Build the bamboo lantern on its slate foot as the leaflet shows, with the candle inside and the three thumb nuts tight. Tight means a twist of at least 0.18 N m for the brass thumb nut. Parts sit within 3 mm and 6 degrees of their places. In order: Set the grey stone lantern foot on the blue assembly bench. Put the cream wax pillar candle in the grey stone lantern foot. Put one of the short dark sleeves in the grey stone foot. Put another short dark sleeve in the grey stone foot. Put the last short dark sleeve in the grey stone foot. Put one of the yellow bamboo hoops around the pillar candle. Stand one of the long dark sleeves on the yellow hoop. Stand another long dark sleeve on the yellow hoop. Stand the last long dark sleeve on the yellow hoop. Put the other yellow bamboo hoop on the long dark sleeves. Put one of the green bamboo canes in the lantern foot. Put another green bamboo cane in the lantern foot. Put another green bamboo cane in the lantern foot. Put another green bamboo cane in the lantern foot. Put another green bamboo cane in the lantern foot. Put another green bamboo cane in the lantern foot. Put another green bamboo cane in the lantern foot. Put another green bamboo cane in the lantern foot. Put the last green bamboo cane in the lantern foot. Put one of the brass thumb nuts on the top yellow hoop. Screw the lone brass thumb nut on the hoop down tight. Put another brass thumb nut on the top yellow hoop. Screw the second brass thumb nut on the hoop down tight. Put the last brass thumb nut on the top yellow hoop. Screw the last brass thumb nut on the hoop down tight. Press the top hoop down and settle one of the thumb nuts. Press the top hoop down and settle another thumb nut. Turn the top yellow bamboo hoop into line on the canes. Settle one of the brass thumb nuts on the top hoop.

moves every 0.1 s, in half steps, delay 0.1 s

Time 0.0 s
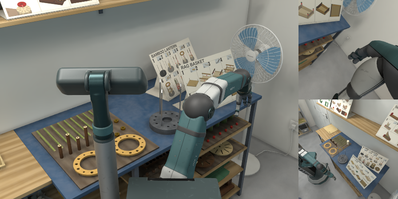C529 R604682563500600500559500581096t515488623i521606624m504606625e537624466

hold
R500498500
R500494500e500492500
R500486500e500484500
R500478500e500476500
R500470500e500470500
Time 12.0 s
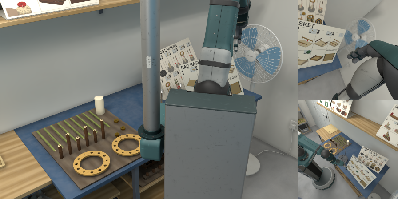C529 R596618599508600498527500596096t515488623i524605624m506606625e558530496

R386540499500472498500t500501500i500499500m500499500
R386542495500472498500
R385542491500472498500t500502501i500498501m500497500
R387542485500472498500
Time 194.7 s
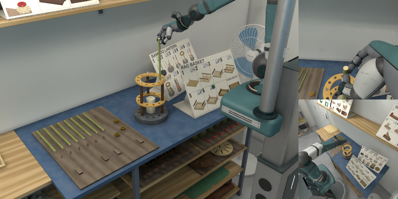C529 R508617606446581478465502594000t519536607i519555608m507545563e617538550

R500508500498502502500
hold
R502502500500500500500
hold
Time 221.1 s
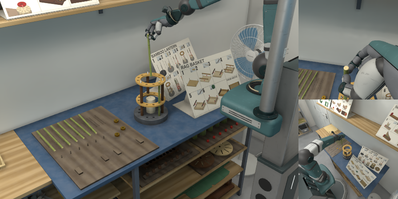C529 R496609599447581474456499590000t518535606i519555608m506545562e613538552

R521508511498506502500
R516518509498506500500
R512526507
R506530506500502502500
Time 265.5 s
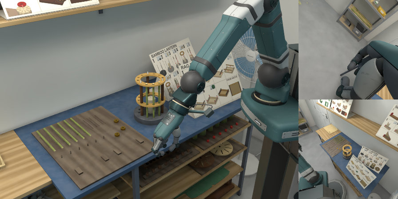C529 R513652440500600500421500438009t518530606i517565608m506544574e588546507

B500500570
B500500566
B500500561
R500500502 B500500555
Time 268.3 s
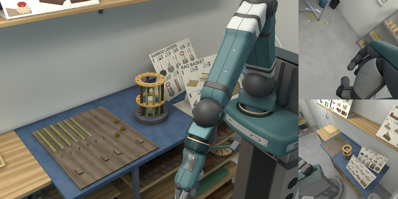C529 R520652395500600500441500419009t518530606i517565608m506544574e576546477

R498500502 B500500443
B500500438
B500500433
B500500430
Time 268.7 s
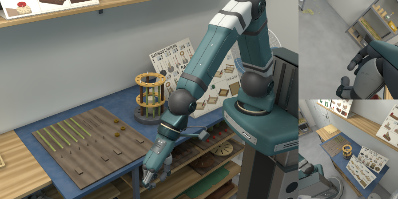C529 R500652413500600500428500431009t518530606i517565608m506544574e570546484

B500500425
B500500422
B500500419
B500500417
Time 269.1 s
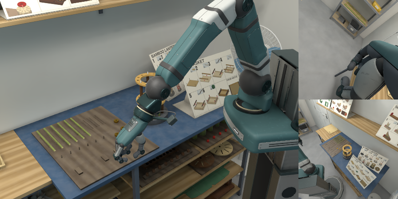C529 R480652440500600500414500449009t518530606i517565608m506544574e564546493

R500500502 B500500415
B500500414
B500500413
B500500413
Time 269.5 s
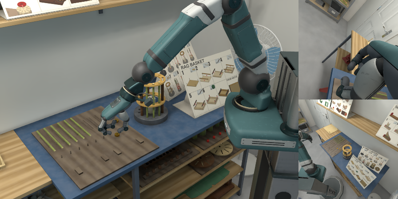C529 R465652476500600500404500472009t518530606i517565608m506544574e560546506

B500500414
B500500415
B500500416
B500500418
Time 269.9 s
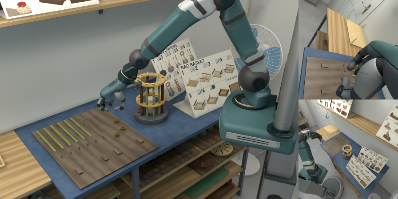C529 R460652513500600500400500497009t518530606i517565608m506544574e559546519

B500500420
B500500423
B500500427
B500500432
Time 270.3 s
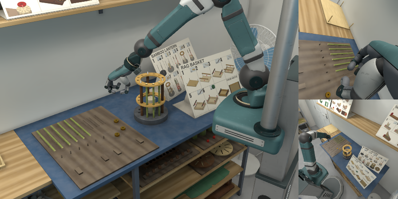C529 R464652548500600500402500520009t518530606i517565608m506544574e561546531

B500500437
B500500442
B500500446
R500500500 B500500452
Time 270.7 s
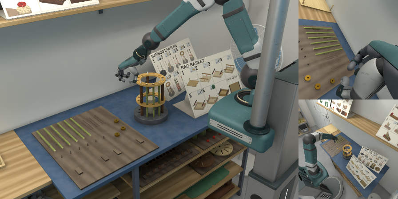C529 R472652575500600500407500538009t518530606i517565608m506544574e565546540

B500500458
B500500464
R500498500 B500500471
B500500477
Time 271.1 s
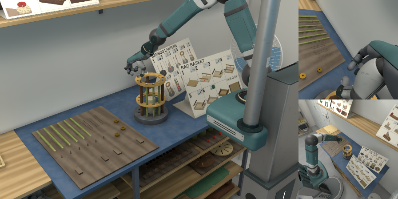C529 R480652591500600500413500549009t518530606i517565608m506544574e569546546

B500500484
R498500498 B500500491
B503500497
B511500500
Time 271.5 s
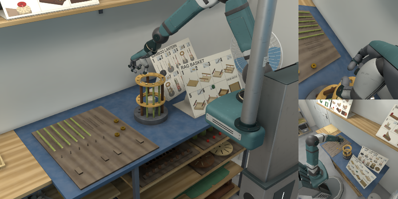C529 R483652596500600500415500552009t518530606i517565608m506544574e570546548

B520500500
B522500500
B514500500
hold
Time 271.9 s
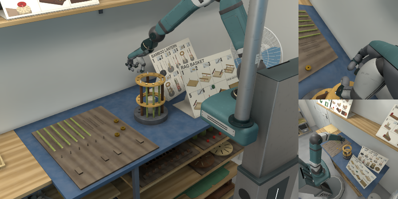C529 R479652603500600500415500552009t518530606i517565608m506544574e567546553

hold
hold
hold
hold
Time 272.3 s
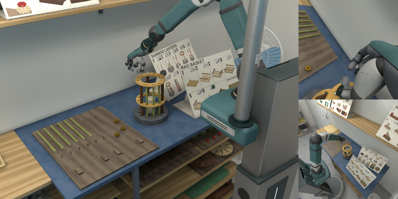C529 R479652602500600500415500552009t518530606i517565608m506544574e566546554

hold
R494506494504494500500
R482516491506488500500
R471524485510482500500
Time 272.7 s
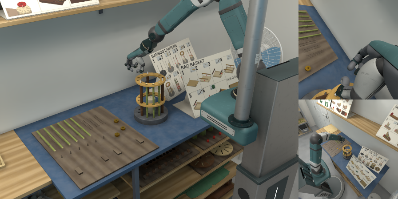C529 R478653602500600502413499549009t518530606i517565608m506544574e566547554

R463530480514478501500
R457536476518474501500
R453540474518470501500i500499499
R451542472520470501500
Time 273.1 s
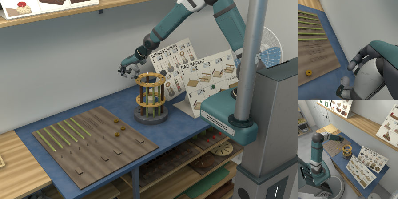C529 R470659598499599512406495533009t518530606i517565608m506544574e559550555

R451542470520470503500
R451542470520470503500i500499500
R451544470520472503500
R449544470522472503500
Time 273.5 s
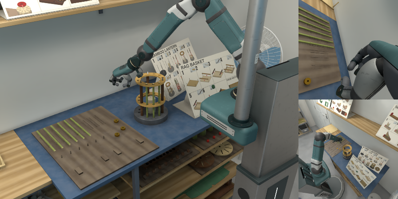C529 R459668593494596526401490511009t518530606i518564607m506544574e550556556

R448544468522472503500
R449544470522472503500t500503499i501498499m500500499
R451544470522472503500t499500500i500500501m500500501
R451546470524472503500t499502499i500498499m500500499
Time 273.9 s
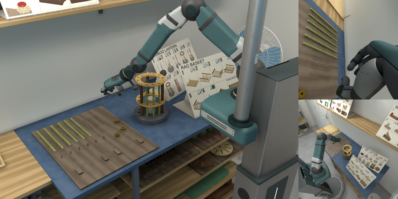C529 R448678588485591539401489489007t518531606i518563607m506544574e540564555

R448546468524474505500t500505498i500495498m500500497
R449546470524474505500t500500501i500499500m500500501
R449546470524474505500m500500501
R449546470524476505500m500500502
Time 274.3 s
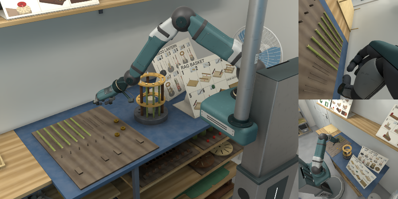C529 R437687582474582551406491468003t518533606i518561607m506543573e531574554

R446548468526476507500t500499500
R446548468526476507500
R448548468526476507500t500501500
R453550472524478507500
